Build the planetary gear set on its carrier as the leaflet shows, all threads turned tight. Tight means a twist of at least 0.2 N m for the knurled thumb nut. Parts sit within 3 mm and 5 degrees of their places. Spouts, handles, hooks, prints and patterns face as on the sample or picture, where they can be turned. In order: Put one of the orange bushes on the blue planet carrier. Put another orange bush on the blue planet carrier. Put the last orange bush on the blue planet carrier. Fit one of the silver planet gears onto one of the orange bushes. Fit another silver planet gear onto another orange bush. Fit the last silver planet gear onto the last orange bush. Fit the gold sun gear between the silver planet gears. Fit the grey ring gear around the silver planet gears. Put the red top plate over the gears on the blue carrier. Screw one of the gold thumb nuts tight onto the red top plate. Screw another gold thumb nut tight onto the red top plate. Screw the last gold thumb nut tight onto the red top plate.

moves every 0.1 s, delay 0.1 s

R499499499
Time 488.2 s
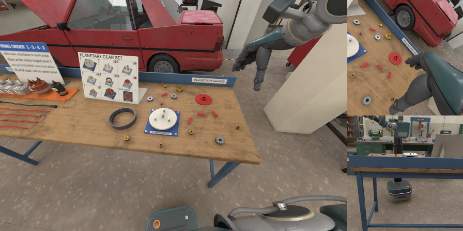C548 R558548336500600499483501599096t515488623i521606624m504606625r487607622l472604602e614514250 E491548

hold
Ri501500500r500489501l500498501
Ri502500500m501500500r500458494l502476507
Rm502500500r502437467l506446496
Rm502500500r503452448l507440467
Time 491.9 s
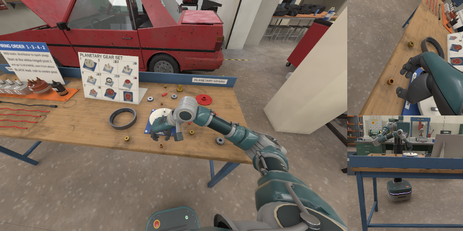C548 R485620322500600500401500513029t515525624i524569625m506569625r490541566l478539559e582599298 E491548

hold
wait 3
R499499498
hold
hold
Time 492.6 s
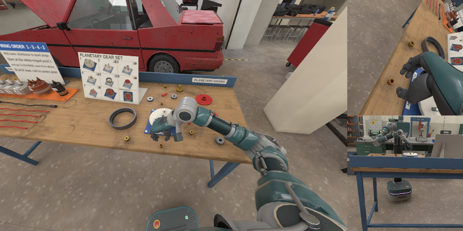C548 R485621322500600500401500513029t515525624i524569625m506569625r490541566l478539559e582599298 E491548

R499501498
R498508496
R496515493
R496520493
R497522495t500503500i500497500m500497500
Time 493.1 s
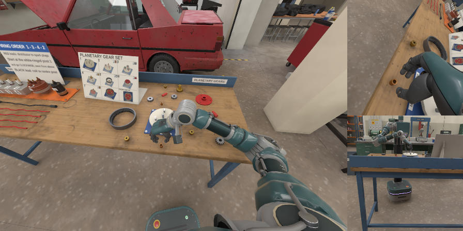C548 R484624321500600500401500513029t515525624i524569625m506569625r490541566l478539559e582601297 E491548

R498520497t500505500i500495500m500495500
R499516498t500505500i500495500m500495500
R499509499t500505500i500494500m500495500
R500503499t500504500i500494500m500495500
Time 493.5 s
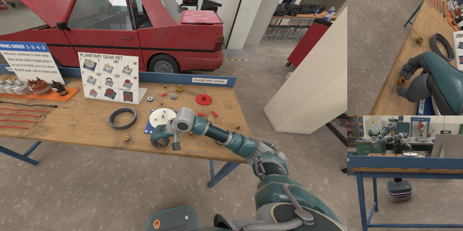C548 R484632320500600500401500513020t515529624i524565626m506564625r490541566l478539559e583604294 E491548

Rt500504500i500494500m500495500
Rt500505500i500494500m500495500
Rt500505500i500494500m500495500
Rt500502499i500497499m500499499
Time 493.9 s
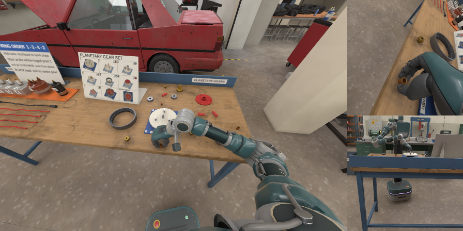C548 R484633320500600500401500513011t515533625i524559626m506558626r490541566l478539559e583604294 E491548

Rt501508497i499496498m500497498r500500499
Rt501515495i498493497m500495497r500500497l501500497
Rt502519493i498491496m500492496
Rt502518494r500500497
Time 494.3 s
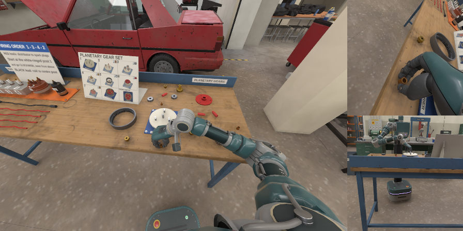C548 R484633320500600500401500513008t515534624i524557626m506557625r490541565l479539559e583604293 E491548

R499499499i498490496r500500497l501500498
R499490499l501501498
R500478500r500500497l500500498
R506468505501498500500i497491497l500500498
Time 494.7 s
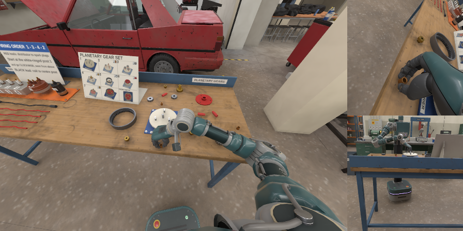C548 R484632320500600500401500513007t515535624i525557625m507557625r490541561l479540555e583604294 E491548

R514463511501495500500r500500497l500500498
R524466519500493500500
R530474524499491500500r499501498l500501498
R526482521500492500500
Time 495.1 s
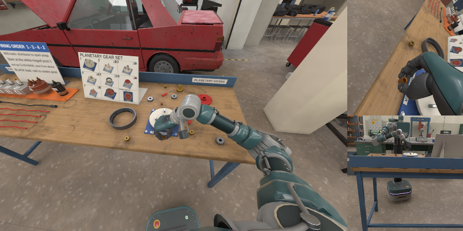C548 R490618325500600500400500507007t515535624i524557626m507557625r491540558l479540553e586597298 E491548

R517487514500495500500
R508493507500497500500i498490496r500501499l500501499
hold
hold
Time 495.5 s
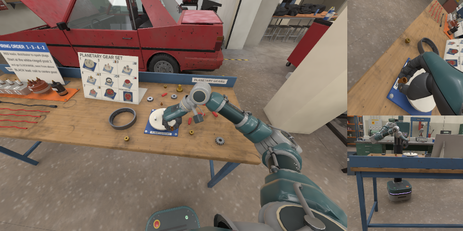C548 R498612332500600500400500498007t515535624i524558626m507557625r490541557l478541551e589592298 E491548

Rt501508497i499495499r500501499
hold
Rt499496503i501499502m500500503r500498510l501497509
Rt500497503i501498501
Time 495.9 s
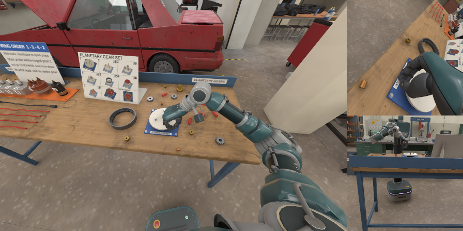C548 R498612332500600500400500498000t515544622i523552624m506552623r490542556l478542551e589592298 E491548

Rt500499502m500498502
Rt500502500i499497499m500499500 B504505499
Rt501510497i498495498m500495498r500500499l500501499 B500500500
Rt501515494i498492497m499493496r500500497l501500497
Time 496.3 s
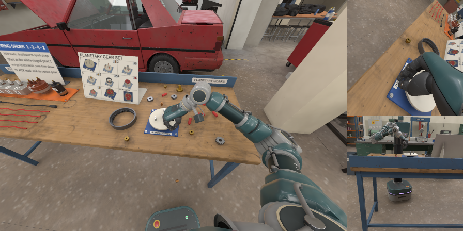C548 R498612332500600500400500498000t515541625i524551626m506551626r490540566l479539560e588592299 E491548

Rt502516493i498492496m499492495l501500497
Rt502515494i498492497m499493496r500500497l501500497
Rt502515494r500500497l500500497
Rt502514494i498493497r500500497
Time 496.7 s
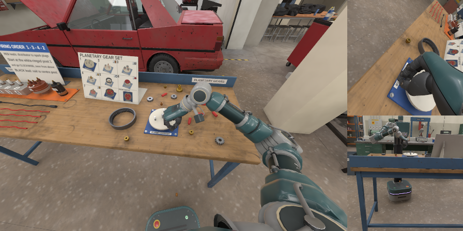C548 R498612332500600500400500498000t515544623i524550625m506550624r490540563l479539556e588592298 E491548

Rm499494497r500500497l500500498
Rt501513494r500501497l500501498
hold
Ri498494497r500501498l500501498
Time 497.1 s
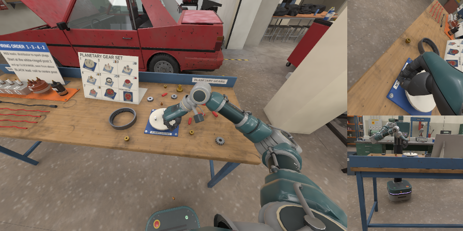C548 R498613332500600500400500498000t515544623i524550625m505550624r490540559l479539553e589592298 E491548

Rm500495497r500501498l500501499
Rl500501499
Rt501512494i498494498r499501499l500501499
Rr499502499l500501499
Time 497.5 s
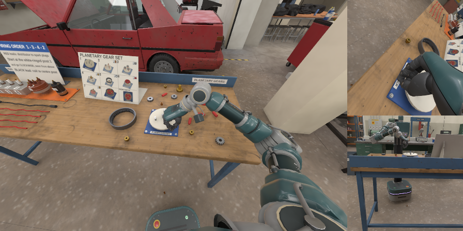C548 R498613332500600500400500498000t515545623i524550625m504550624r490541556l478541551e589592298 E491548

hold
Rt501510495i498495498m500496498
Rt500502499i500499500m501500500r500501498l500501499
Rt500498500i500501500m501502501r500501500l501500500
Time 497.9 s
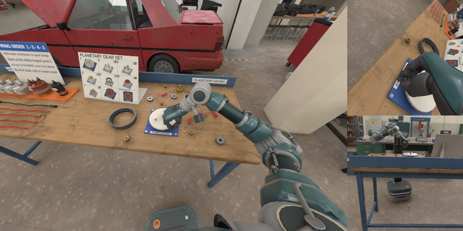C548 R498613332500600500400500498000t515545622i524550625m504549624r490543556l478542551e589592298 E491548

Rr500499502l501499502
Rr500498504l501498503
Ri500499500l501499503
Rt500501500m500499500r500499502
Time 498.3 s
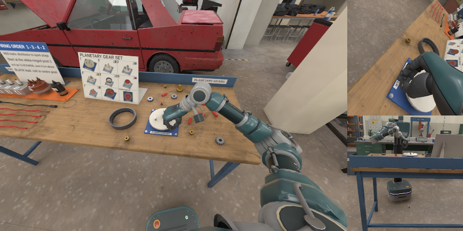C548 R498613332500600500400500498000t515542622i525551625m505551625r490542557l478541552e589592298 E491548

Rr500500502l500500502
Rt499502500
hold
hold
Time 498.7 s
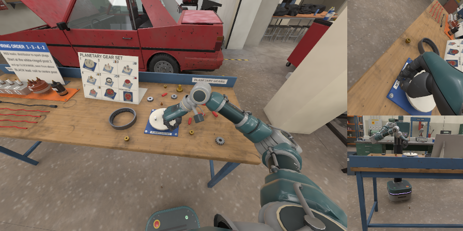C548 R498613332500600500400500498000t515542623i525550625m505551625r490542560l478540555e589592298 E491548

Ri499499500
B499503500
Ri499498499m500499499 B495511500
Rt499502500 B489522501
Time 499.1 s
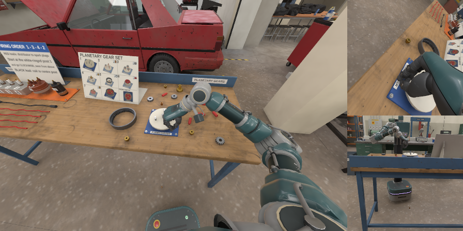C548 R498613332500600500400500498000t514542623i524550626m505551625r490542560l478540555e589592298 E491548

B484533501
B480543501
B477550501
Ri499498499 B474556501
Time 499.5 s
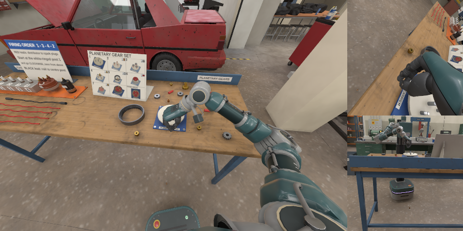C548 R497612331500600500400500498000t514543624i524550625m505551625r490542560l478540555e590592300 E491548

B472559501
B471560501
B472559501
Rm501498499 B474556501
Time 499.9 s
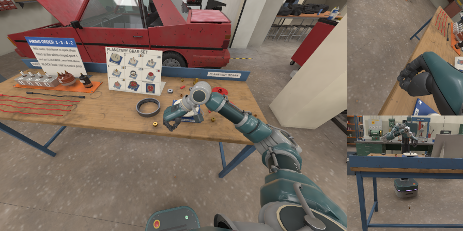C548 R498612332500600500400500498000t514543624i524550625m505551625r490542560l478540555e589592298 E491548

B476551501
B479545501
B483536501
B488526501
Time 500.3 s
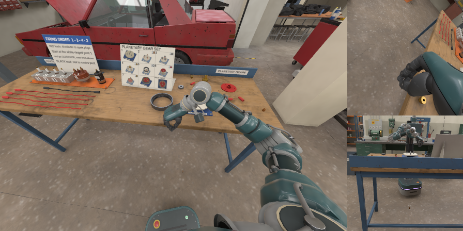C548 R499612332500600500400500498000t514542624i524550625m506551625r490542560l478540555e591592300 E491548

Rm499498500 B493515500
hold
Rt500502499
hold
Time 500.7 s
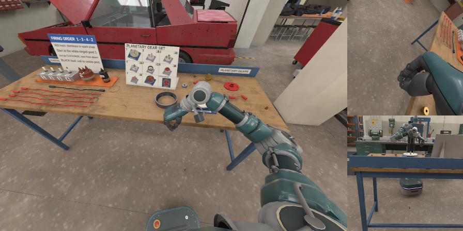C548 R499613332500600500400500498000t514542624i524550625m505551626r490542560l478540555e590592299 E491548

hold
hold
hold
hold
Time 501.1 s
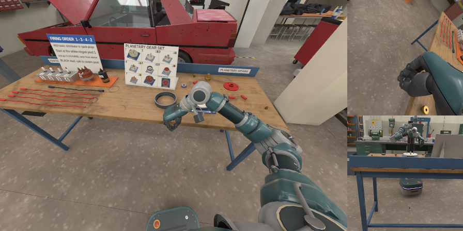C548 R498613332500600500400500498000t514542623i524550625m505551625r490542560l478540555e589592298 E491548

hold
hold
R499501499
R499503499e500504500
R499507498m501498499e500507500
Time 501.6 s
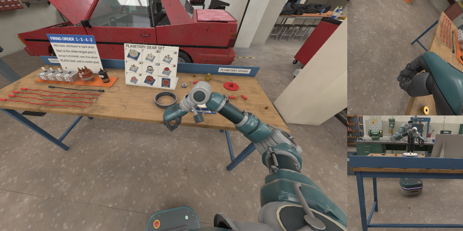C548 R498613332500600500400500498000t514542623i524550625m505551625r490542560l478540555e589592298 E491548

R499510499e501511500
R499513499e501514500
R499516499e500517500
R499519499e500520499
